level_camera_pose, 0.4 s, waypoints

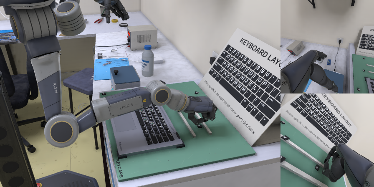R 232 563 722, 39 92 2, 89 -39 24, 4, tips 18 33 107, 19 59 108, 7 45 64, -10 42 58, -22 41 52. L -103 324 1167, 35 86 -36, -65 -6 -76, 96, tips 15 12 123, 21 -106 124, 4 -106 125, -13 -107 122, -28 -104 102. Base. Camera 607, 0 53 85, 100 0 0
R558641430539592502589461524004t500500500i500500500m500500500r500500500l500500500 L474581542535586464435494424096t500500500i500500500m500500500r500500500l500500500 B500500500

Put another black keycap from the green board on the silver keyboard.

R544640432543590503570465562001t500503498i501495498l501499501
